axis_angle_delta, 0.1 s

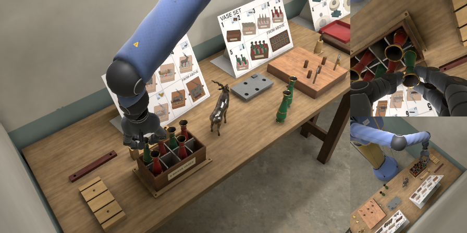R 784 68 979, 19 -24 -95, 78 62 0, 13, tips 0 -18 176, 15 18 178, -15 16 177. Base. Camera 280 539 1748, 45 -56 -70, -81 -58 -5

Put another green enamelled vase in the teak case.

position: 0.1 -0.1 -1.4; rotation: 0.54 -0.82 0.20 0.2; gripper: 0.0; thumb: 0.0 0.7 -0.3; index: 0.0 -0.7 -0.3; middle: 0.0 -0.3 -0.1
base: 0.0 0.0 0.0
